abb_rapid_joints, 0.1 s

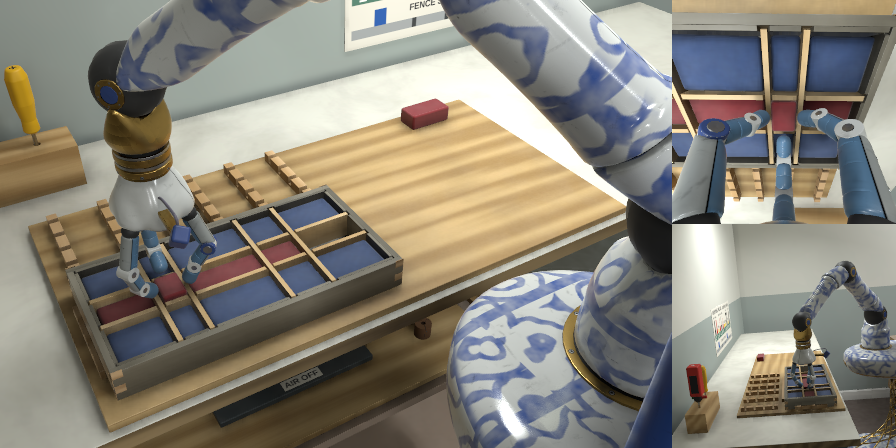R joints -45 43 -2 85 1 53 -18, 446 370 870, 0 0 -100, 48 87 0, 32, tips 0 -27 146, 23 13 146, -16 9 145. Torso joints 506. Base. Camera -208 515 1427, 69 -40 -60, -50 -87 0
MoveAbsJ [-45.0,42.6,-1.8,84.7,1.3,52.6,-18.1], vmax, fine, tool0;
g_MoveTo 32.3;
Set_thumb [0.0,-27.1,146.4];
Set_index [23.0,13.2,146.4];
Set_middle [-16.5,9.3,144.7];
Set_torso [505.7];
Set_base [0.0,0.0,0.0];

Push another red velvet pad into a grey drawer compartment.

MoveAbsJ [-45.1,42.7,-1.8,84.7,1.3,52.6,-18.1], vmax, fine, tool0;
g_MoveTo 38.8;
Set_thumb [0.0,-30.1,146.4];
Set_index [25.8,14.9,146.5];
Set_middle [-21.6,12.1,145.2];
